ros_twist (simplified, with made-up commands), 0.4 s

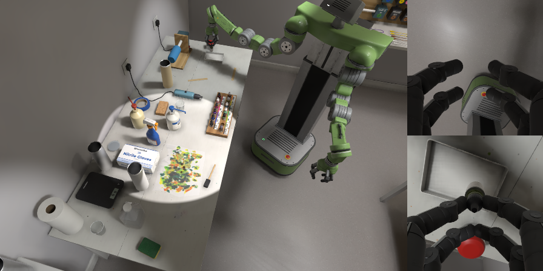R 145 -800 125, 0 0 -100, 81 -58 0, 11, tips 18 -14 146, 18 14 146, -18 5 143, -18 -6 143. L 559 393 122, 1 0 -100, 39 -92 0, 28, tips 19 22 146, 18 -22 146, -18 -22 146, -18 22 147. Base. Camera 1414 376 1328, -41 -40 -82, -71 70 1

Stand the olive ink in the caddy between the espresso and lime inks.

right_twist: {linear: {x: 0.178, y: 0.149, z: 0.035}, angular: {x: 0.00, y: 0.00, z: 0.48}}
right_gripper: {position: 0.000}
right_thumb: {thumb_x: 0.002, thumb_y: -0.003, thumb_z: 0.003}
right_index: {index_x: 0.000, index_y: 0.005, index_z: 0.005}
right_middle: {middle_x: 0.000, middle_y: 0.002, middle_z: 0.003}
right_ring: {ring_x: 0.000, ring_y: -0.004, ring_z: 0.004}
left_twist: {linear: {x: 0.000, y: 0.000, z: 0.000}, angular: {x: 0.00, y: 0.00, z: 0.00}}
left_gripper: {position: 0.028}
left_thumb: {thumb_x: 0.000, thumb_y: 0.000, thumb_z: 0.000}
left_index: {index_x: 0.000, index_y: 0.000, index_z: 0.000}
left_middle: {middle_x: 0.000, middle_y: 0.000, middle_z: 0.000}
left_ring: {ring_x: 0.000, ring_y: 0.000, ring_z: 0.000}
cmd_vel: {linear: {x: 0.000, y: 0.000}, angular: {z: 0.000}}
